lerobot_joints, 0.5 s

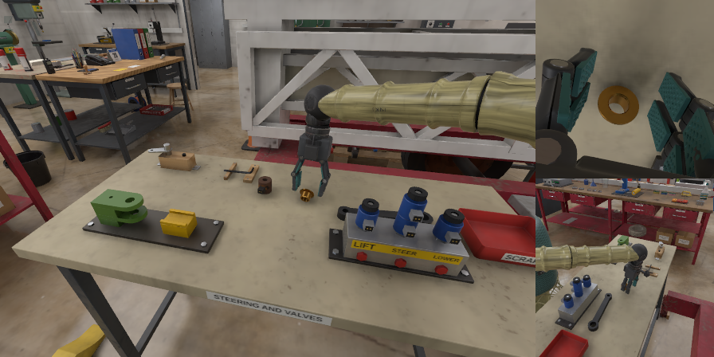R joints 116 3 69 78 129 83 61, 715 207 912, -17 -1 -98, 8 -100 0, 62. Torso joints 455. Camera 130 41 1324, 75 38 -54, 46 -89 0
{"j1.pos": 116.4, "j2.pos": 2.9, "j3.pos": 68.8, "j4.pos": 78.5, "j5.pos": 129.3, "j6.pos": 82.7, "j7.pos": 61.4, "grip.pos": 55, "t1.pos": 455.0}

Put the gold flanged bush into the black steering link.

{"j1.pos": 116.1, "j2.pos": 2.9, "j3.pos": 68.6, "j4.pos": 78.9, "j5.pos": 129.0, "j6.pos": 82.2, "j7.pos": 61.6, "grip.pos": 55, "t1.pos": 455.0}
